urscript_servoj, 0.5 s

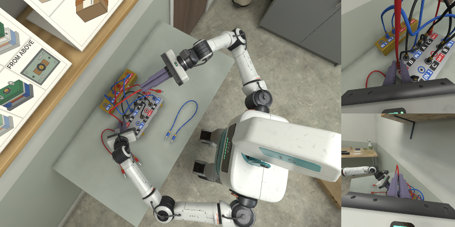R joints 94 62 -56 114 -91 51 17, 537 -136 409, 71 65 -27, 68 -74 0, 5. L joints 77 17 -65 63 -97 61 -19, 673 -11 97, 36 -58 -73, -84 -54 1, 13. Torso joints 324. Base. Camera 371 91 1085, 6 -22 -97, -97 -24 0
servoj([1.6395, 1.0759, -0.9787, 1.9873, -1.5843, 0.8916, 0.3002]) # right
rq_move(246) # right
servoj([1.3367, 0.3013, -1.1299, 1.0942, -1.7013, 1.0647, -0.3371]) # left
rq_move(228) # left
set_torso([0.324])
set_base([0.000, 0.000, 0.0000])

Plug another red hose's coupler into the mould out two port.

servoj([1.6413, 1.0764, -0.9770, 1.9874, -1.5824, 0.8924, 0.3003]) # right
rq_move(254) # right
servoj([1.3382, 0.3148, -1.1326, 1.1319, -1.7157, 1.0570, -0.3091]) # left
rq_move(255) # left
